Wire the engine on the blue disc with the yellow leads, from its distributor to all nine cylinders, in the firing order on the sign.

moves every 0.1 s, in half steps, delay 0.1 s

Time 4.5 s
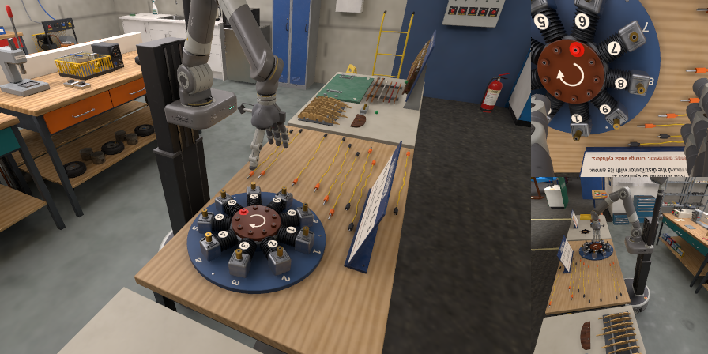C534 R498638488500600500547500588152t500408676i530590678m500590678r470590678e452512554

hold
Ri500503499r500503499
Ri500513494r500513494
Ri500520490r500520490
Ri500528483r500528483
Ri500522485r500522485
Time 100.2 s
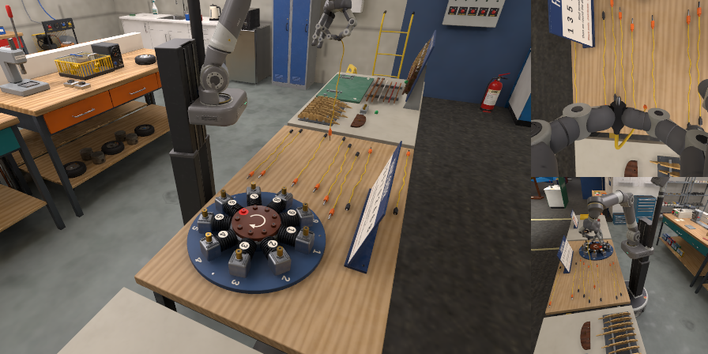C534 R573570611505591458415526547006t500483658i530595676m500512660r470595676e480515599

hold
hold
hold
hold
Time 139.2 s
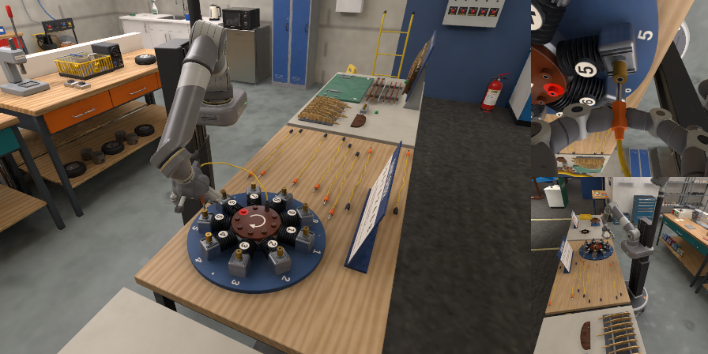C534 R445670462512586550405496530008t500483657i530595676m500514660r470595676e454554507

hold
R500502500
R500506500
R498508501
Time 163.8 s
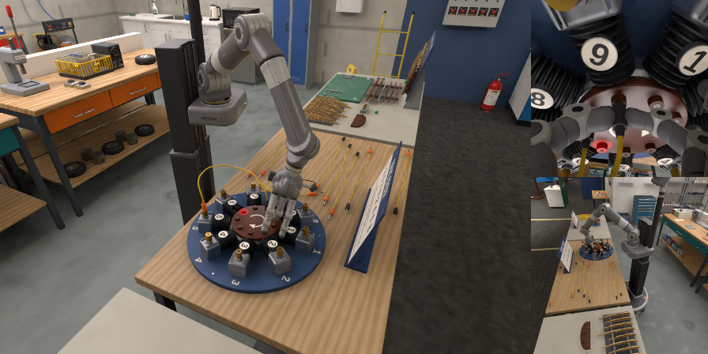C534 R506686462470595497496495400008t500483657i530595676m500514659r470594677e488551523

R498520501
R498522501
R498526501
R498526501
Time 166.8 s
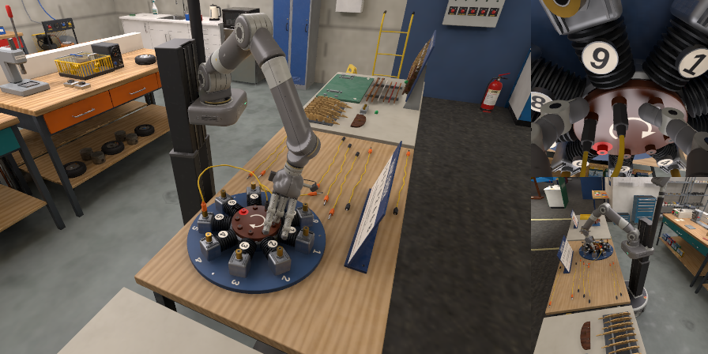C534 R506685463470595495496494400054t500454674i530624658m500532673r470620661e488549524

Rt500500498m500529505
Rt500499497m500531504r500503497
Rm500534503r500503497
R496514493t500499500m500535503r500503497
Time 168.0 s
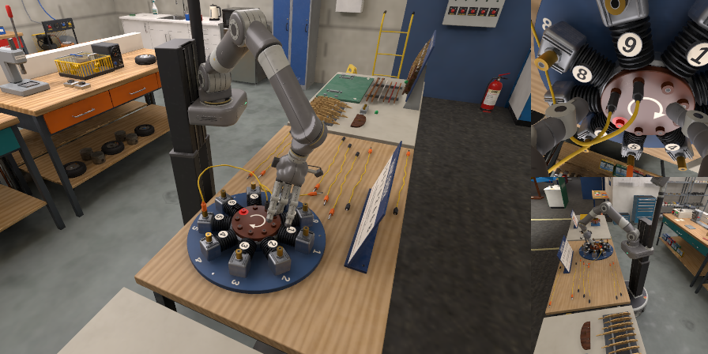C534 R507666470472594518496518402077t500453673i530624657m500554676r470622659e480542525

R435444563522502494500
R436444565520502495500r500502498
R436444565521502497500e447454528
R438444565521502497500m500499500
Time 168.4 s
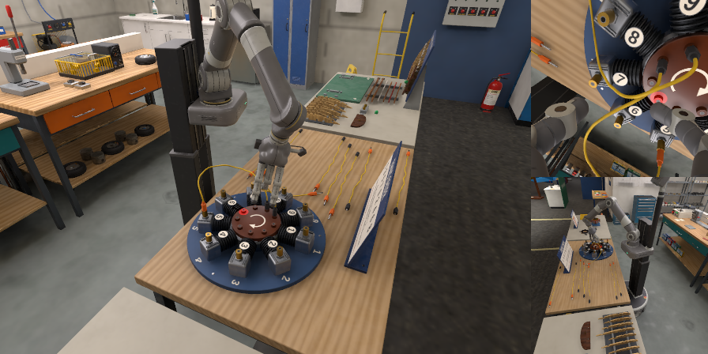C534 R493654484476591533496533406069t500453673i530624657m500545675r470623659e468531531

R437442564520502495500
R442438563519502496500
R453430562517502497500
R471420558513502499500
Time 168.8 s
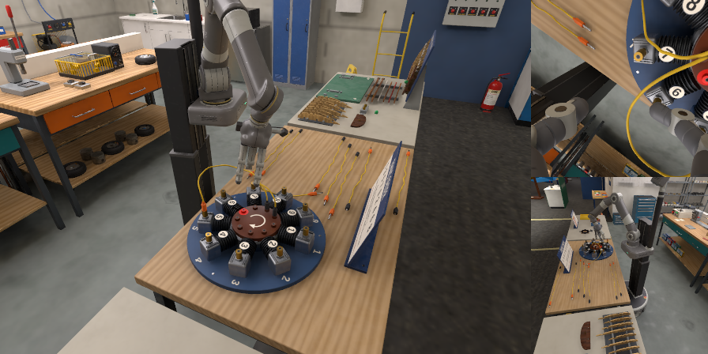C534 R481640498480587545497545411069t500453673i530624657m500545675r470623659e459521541

R489410550510502501500
R502404543t500505494m500493490r500502498
R509402536t500511488m500488485
R521418529500498500500t500512486m500489487
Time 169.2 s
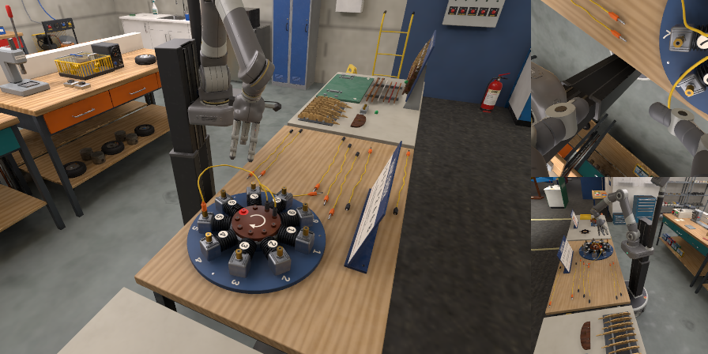C534 R479620509481585549496549413061t500456670i530624657m500540670r470623659e455514555

R540466521492498498500t500509490m500490493
R556516514487496498500t500505495m500491498
R566554510484494496500t500503498m500494499
R568576509483494494500t500502500m500495500
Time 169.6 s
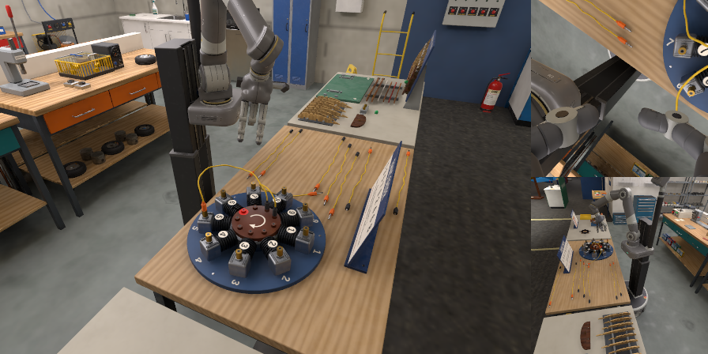C534 R488616512481589542499542409035t500468657i530624657m500527660r470622659e456512560

R566582510482496492500t500505501m500497500
R563582510482496492500t500504501m500499500e518508487
R563582510481494490500t500510497i500496503m500488494r500500499e519510485
R565582509481494490500t500504500i500501500m500499500r500502498
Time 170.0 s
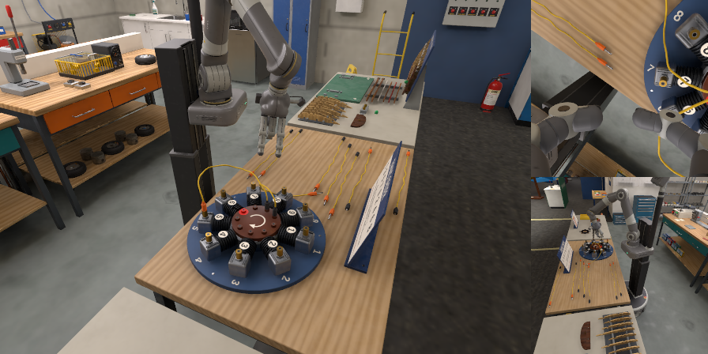C534 R503634514484594529505530405028t500472657i530624657m500524660r470622659e462515556

R565582509481494490500t500506497i500498502m500488495r500501499
R563582510480494489500t500498502i500502498m500505503r500505495
R563582510480494489500t500499501i500501499
R563582510480494489500
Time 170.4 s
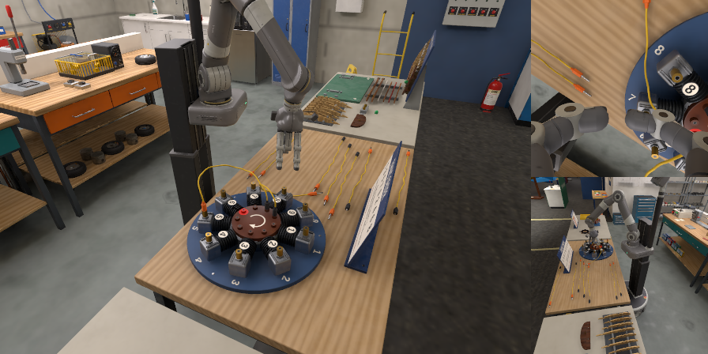C534 R517653516489598516511517402018t500476657i530623658m500517658r470620661e471519552

R565582509480494489500r500503497
R564582507481494490500r500503497
R560580507482494489500r500503497
R557580507484494488500r500506494
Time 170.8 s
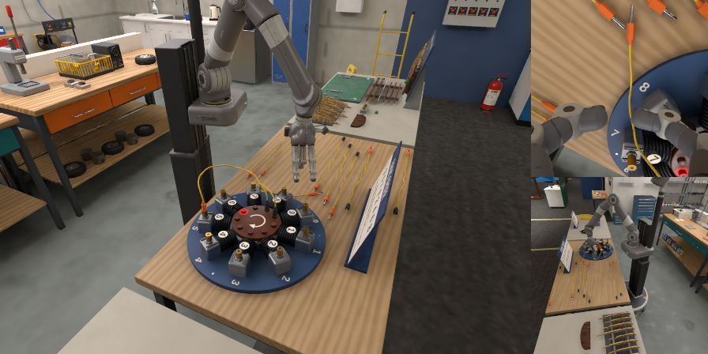C534 R531671518494600502516503401024t500475657i530624657m500522660r470618663e484526549

R549580502486494492500t500500501
R543576498489494493500r500507494e559546489
R530564496
R516546495495498496500r500503497
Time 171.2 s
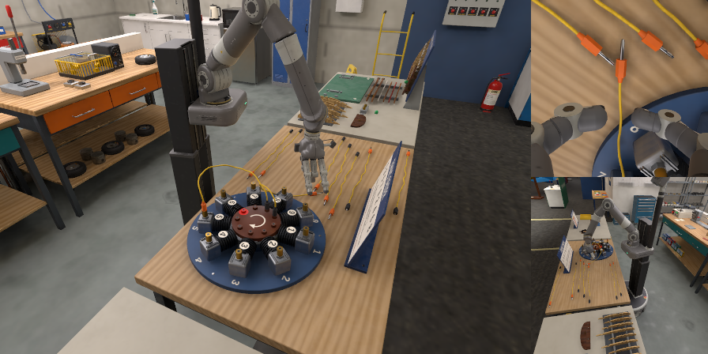C534 R542688518499600494521494402024t500475658i530624657m500523660r470621661e497536546

R507522496r500503497
Rr500503497
hold
hold
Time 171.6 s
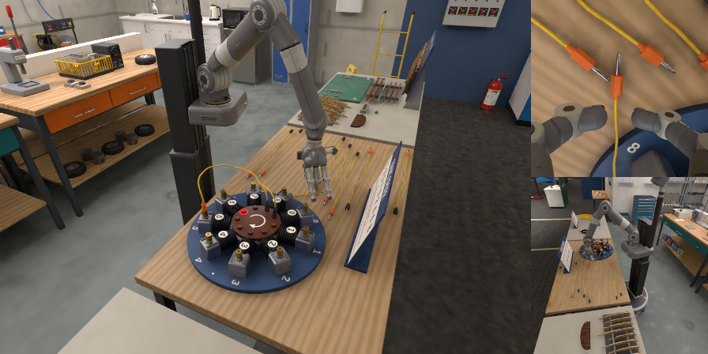C534 R544693517501600492521492403024t500475658i530624657m500523660r470621660e499538546

R504512500500502500500r500505496
R509528499
R514542501500502500500r500502498
R518546499499504498500
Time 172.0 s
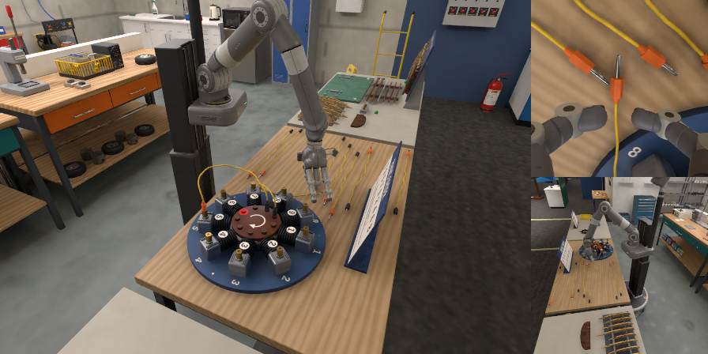C534 R545697517501600492520492402024t500475658i530624657m500523660r470625657e503543545

R512540500
R507530500
R501520502
R500514500
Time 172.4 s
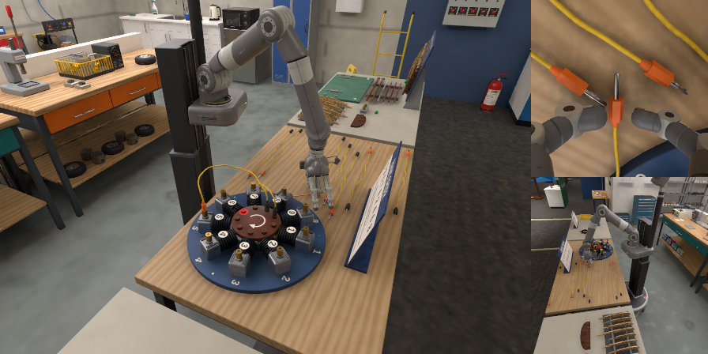C534 R547705517501600492518492402024t500475658i530624657m500523660r470624657e507548544

hold
hold
Rt500503501m500495500
R500506500500500500500
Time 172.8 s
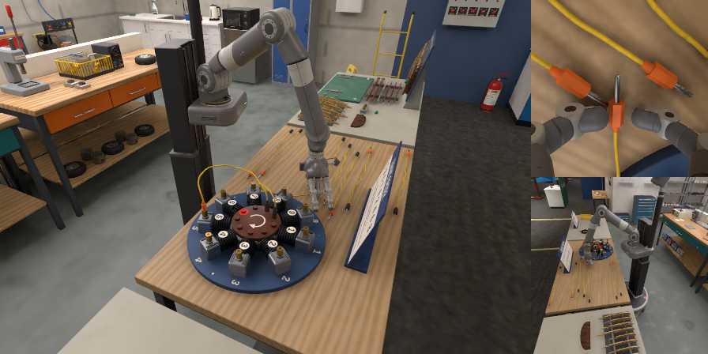C534 R547706517501600492518492402022t500477656i530624657m500522660r470624657e507548544

Rm500495500
R500502500t500502502m500495500
Rt500503501m500495500
Rt500503500m500495500
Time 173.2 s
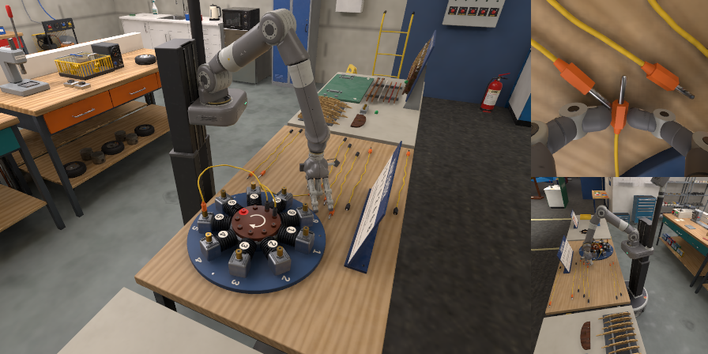C534 R547706517501600492518492402013t500480658i530624657m500516660r470624657e507549544

Rt500499500m500499500
Rt500501499i500499501m500496498r500498501
Rt500502498i500495504m500495497r500494505
Rt500503498i500494505r500493506
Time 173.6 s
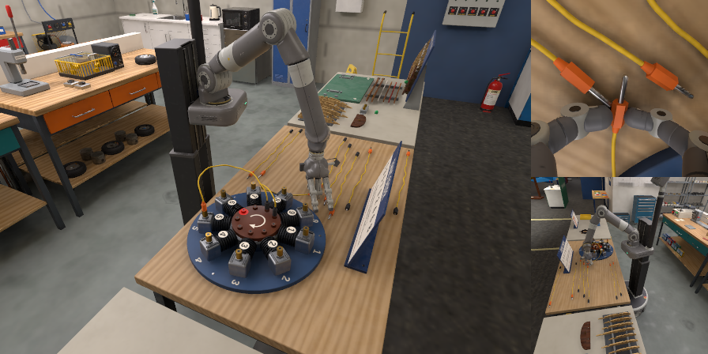C534 R547706517501600492518492402010t500481658i530624657m500514660r470623658e507549544

Rt500503499i500493506r500494505
Ri500494505r500493506
Ri500493505r500494504
Rt500503499i500492506m500496498
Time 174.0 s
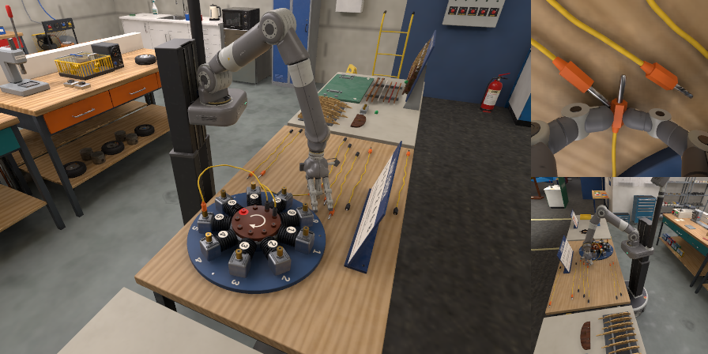C534 R547706517502600492518492402008t500482657i530619661m500513659r470616664e508548544

Rr500498501
R499500503t500503499i500493505m500495498r500495503
R499496503t500504498i500492505m500494497r500494504
R494472494i500492505m500493497r500492505
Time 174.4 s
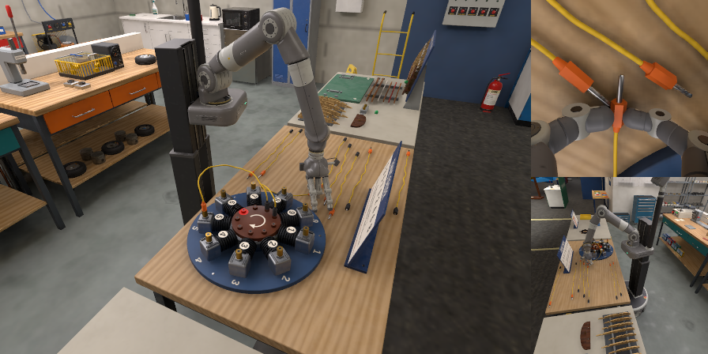C534 R547705517502600491518491402008t500482657i530613666m500513660r470612667e507548545

R485436478t500505498i500492505m500492497r500492505
R471410470502502499500i500493504m500491496r500492504
R458404471t500506497i500492504r500493504
R448408477503504501500i500492504m500490495r500493503e419436503
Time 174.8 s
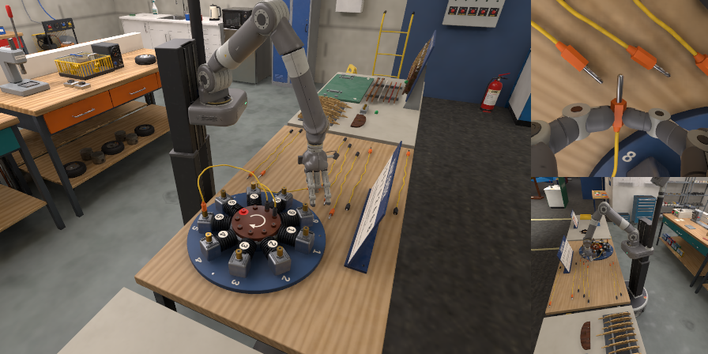C534 R543691513502600492517492402007t500482658i530604671m500513660r470602673e495535545

R437414483504508502500e417440508
R427420485504508502500i500495503r500496502
R420426489505508501500
R412438491505512501500
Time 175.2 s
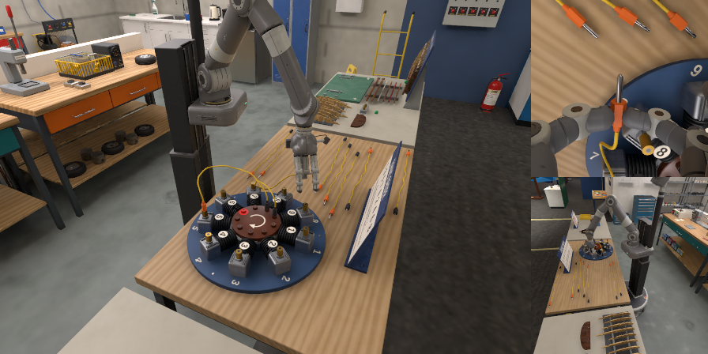C534 R528672509501600494513494401007t500482658i530597675m500513660r470596675e476523549

R403454489505512501500
R399478489505512501500
R396504488505514501500
R403530484505512501500
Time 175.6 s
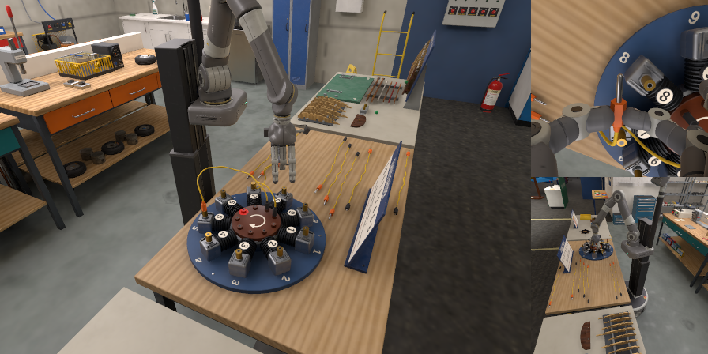C534 R506664507501600497503497400007t500482658i530596676m500513660r470595676e463516553

R416550479504510502500
R439558475504508502500
R467554475
R487538482500502500500
